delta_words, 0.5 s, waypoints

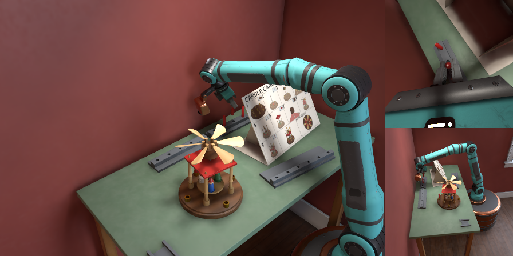R 156 825 1409, 44 86 25, 38 7 -92, 13. Camera 961, -2 56 83, 100 4 0

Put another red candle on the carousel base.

R left 22 up 91 near 103 tipaway 13 cw 49 tipleft 26 close 3
